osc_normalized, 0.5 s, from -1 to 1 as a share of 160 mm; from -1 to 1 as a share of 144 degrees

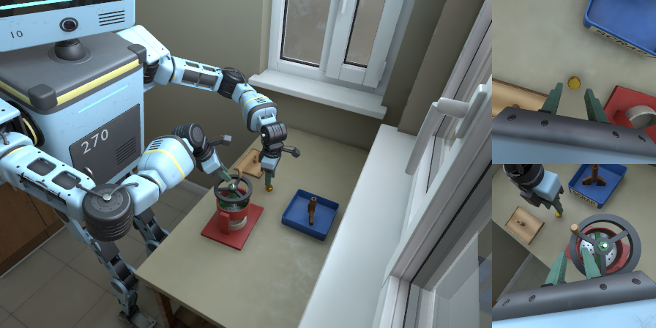R 397 157 182, 33 40 -85, 73 -69 -4, 30. L 486 332 62, 1 0 -100, 13 -99 0, 42. Base. Camera 808 -501 877, -35 68 -64, 88 47 2

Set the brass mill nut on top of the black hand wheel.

[0.200, -0.365, 0.209, 0.000, 0.000, 0.000, 0.46, 0.002, 0.002, -0.245, 0.000, 0.000, 0.000, 0.24, 0.000, 0.000, 0.000]
